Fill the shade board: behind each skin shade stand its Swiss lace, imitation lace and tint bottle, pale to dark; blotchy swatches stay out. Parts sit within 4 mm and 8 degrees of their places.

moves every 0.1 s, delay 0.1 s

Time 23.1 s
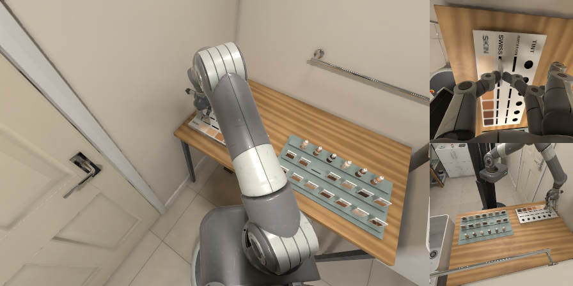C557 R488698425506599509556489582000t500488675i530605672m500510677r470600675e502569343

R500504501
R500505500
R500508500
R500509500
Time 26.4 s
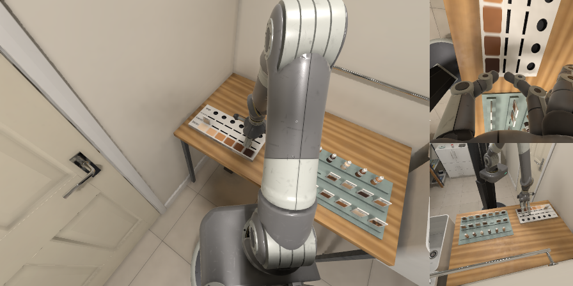C557 R550695377506599510556488582010t500482676i530622659m500516678r470619662e539538322

R551500461
R551501460
R551501460
R551501461
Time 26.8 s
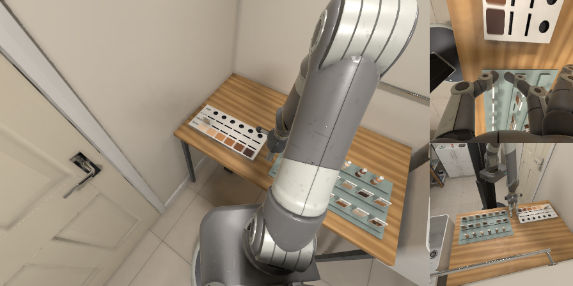C557 R572695359506599510556489582010t500482676i530622659m500516678r470619662e555535314

R552501462e531498482
R553501462e527500484
R551502462e527501483
R544502464
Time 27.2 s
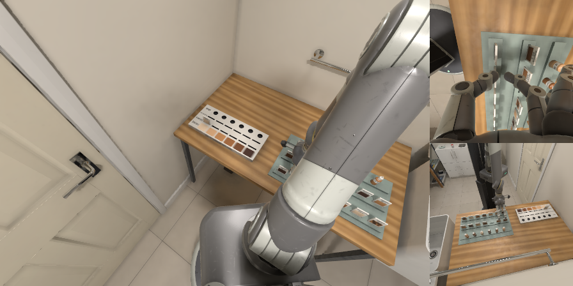C557 R595696342506599510556489582010t500482676i530622659m500516678r470619662e569535306

R535503469
R523504479
R514506488
R506504495
